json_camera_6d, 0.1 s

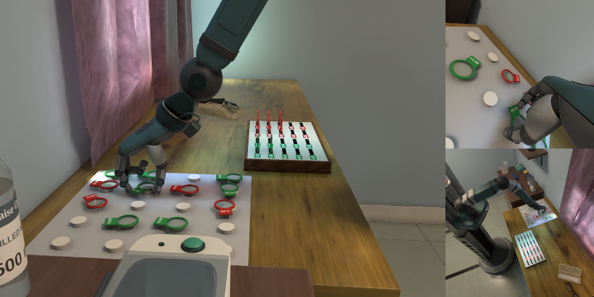R -153 73 796, -1 92 38, -100 -2 3, 24, tips 15 20 125, 15 74 125, 6 44 74. Base. Camera 354, 0 -94 -33
{"arm": {"position": [-0.153, 0.073, 0.796], "rotation": [-0.034, 0.384, -0.923, -0.999, -0.020, 0.029], "gripper": 0.024, "thumb": [0.015, 0.020, 0.125], "index": [0.015, 0.074, 0.125], "middle": [0.006, 0.044, 0.074]}, "base": [0.000, 0.000, 0.000]}

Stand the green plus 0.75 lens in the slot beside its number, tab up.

{"arm": {"position": [-0.151, 0.073, 0.795], "rotation": [0.246, 0.572, -0.782, -0.965, 0.074, -0.250], "gripper": 0.023, "thumb": [0.015, 0.020, 0.125], "index": [0.015, 0.074, 0.125], "middle": [0.006, 0.044, 0.074]}, "base": [0.000, 0.000, 0.000]}
